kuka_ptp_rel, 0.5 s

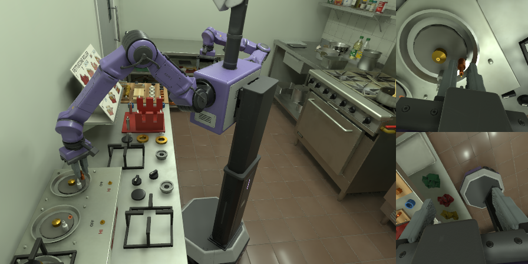R joints 154 84 42 124 60 125 -125, 386 -350 247, 0 0 -100, -87 -50 0, 94. L joints 164 36 -53 103 0 -45 -42, 287 622 106, 0 0 -100, -3 -100 0, 19. Torso joints 796. Base. Camera -416 963 771, 44 -71 -55, -82 -57 9

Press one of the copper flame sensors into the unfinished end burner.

R: PTP_REL {A1 -0.20, A2 -0.21, A3 -0.03, A4 -0.12, A5 0.22, A6 -0.37, A7 0.19}
L: PTP_REL {A1 -0.64, A2 0.11, A3 0.19, A4 -0.25, A5 0.56, A6 0.19, A7 -0.46}
L: GRIP(0.4)
